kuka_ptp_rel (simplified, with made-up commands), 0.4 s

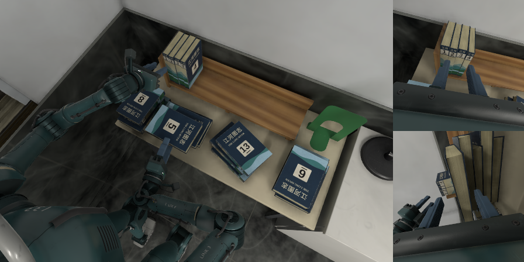R joints 50 16 -110 106 -42 -91 15, 426 28 885, 98 19 -9, -9 -1 -100, 62. L joints 48 29 -45 104 12 -77 -132, 625 160 1034, 86 1 -52, 1 -100 0, 34. Torso joints 418. Base. Camera 265 -249 1695, 30 24 -92, 49 -87 -7

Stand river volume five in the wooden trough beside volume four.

R: PTP_REL {A1 1.53, A2 -0.65, A3 1.52, A4 -3.45, A5 1.97, A6 3.51, A7 0.97}
L: PTP_REL {A1 0.11, A2 -0.01, A3 0.03, A4 0.08, A5 0.07, A6 -0.15, A7 -0.04}
L: GRIP(34.3)
SET_torso({t1 -1.0})
